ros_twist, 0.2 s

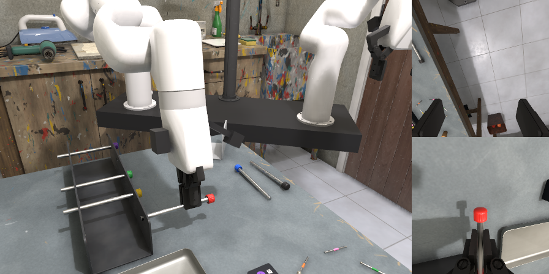R 700 40 73, 21 12 -97, 77 59 24, 7. L 449 406 247, 0 0 -100, -40 92 0, 89. Camera 1121 154 389, -88 -18 -43, -21 98 1

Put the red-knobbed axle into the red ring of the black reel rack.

right_twist: {linear: {x: 0.001, y: 0.000, z: 0.002}, angular: {x: 0.00, y: 0.00, z: 0.02}}
right_gripper: {position: 0.000}
left_twist: {linear: {x: 0.000, y: 0.000, z: 0.000}, angular: {x: 0.00, y: 0.00, z: 0.00}}
left_gripper: {position: 0.089}
